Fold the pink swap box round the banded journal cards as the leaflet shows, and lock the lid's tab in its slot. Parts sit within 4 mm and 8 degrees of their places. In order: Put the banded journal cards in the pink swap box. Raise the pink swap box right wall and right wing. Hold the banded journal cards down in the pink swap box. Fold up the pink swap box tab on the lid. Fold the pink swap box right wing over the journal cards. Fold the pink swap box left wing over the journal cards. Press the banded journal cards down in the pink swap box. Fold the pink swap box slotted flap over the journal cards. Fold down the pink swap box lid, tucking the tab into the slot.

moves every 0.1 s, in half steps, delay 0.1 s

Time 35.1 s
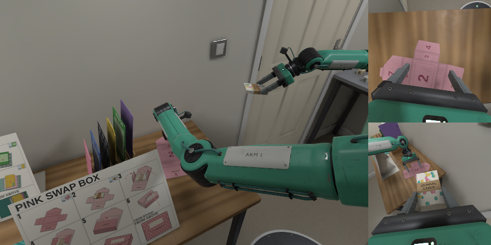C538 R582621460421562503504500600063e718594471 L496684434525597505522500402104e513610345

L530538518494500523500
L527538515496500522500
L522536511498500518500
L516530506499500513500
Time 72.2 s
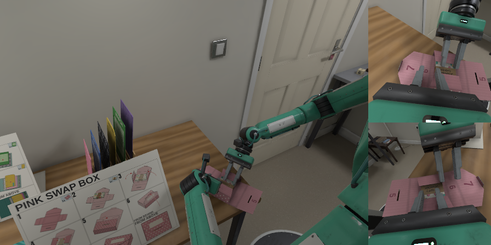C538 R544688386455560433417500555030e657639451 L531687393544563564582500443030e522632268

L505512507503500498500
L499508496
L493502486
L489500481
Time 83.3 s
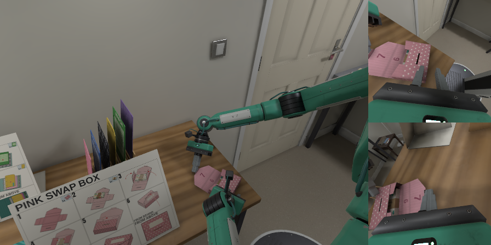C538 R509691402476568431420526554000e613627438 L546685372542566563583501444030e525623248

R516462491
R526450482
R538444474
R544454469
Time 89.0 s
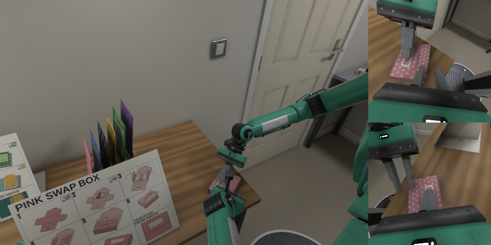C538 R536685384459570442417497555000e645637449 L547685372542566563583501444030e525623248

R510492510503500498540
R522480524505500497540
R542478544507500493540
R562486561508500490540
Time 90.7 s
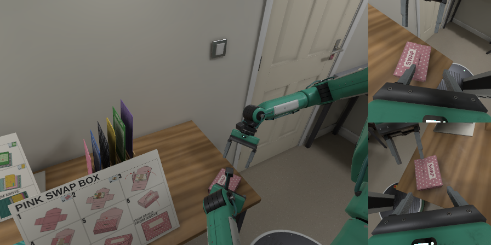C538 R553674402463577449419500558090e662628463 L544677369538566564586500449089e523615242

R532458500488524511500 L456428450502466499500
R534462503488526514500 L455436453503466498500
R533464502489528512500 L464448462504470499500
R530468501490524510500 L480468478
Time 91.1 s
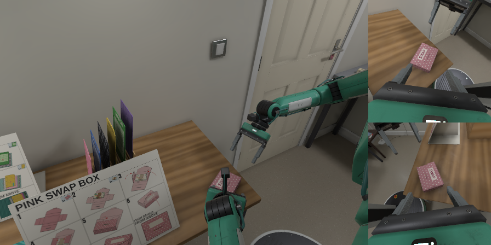C538 R560665402448570451431499572090e677628463 L534663359522565573596500471090e522597229

R527472501490520510500
R516484501 L498498501500498500500
R507496500498504501500 L501500502
hold
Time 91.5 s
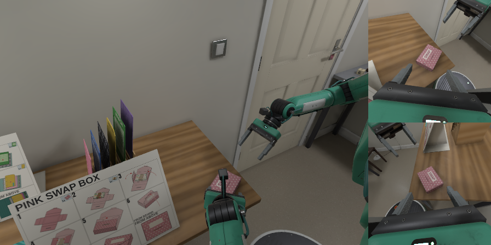C538 R564660402438564454440500580090e684628462 L533660358518564574597500476090e522596228

hold
R502498499
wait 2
L503498498
hold
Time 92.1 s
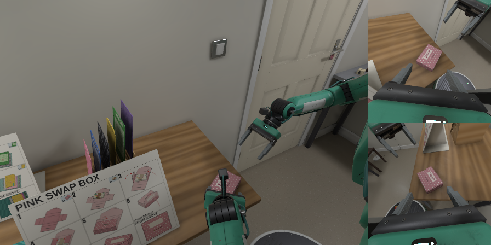C538 R564660402439564454441500580090e684628462 L533661358518564574597500476090e522595228

L502498499
hold
hold
hold
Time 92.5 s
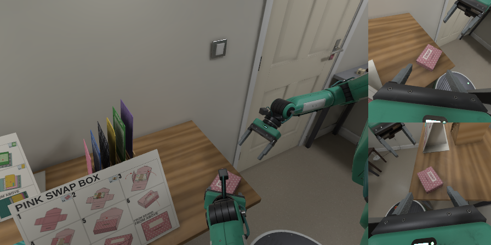C538 R564660402439564454440500580090e684628462 L533660357518564574597500476090e522595228

hold
hold
hold
hold
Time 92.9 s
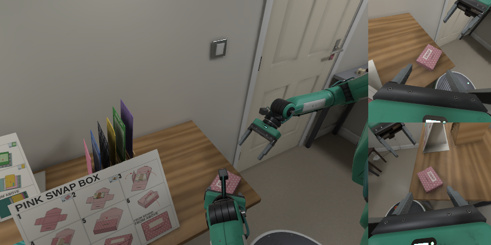C538 R564660402439564454440500580090e684628462 L533660357518564574597500476090e522595228

done
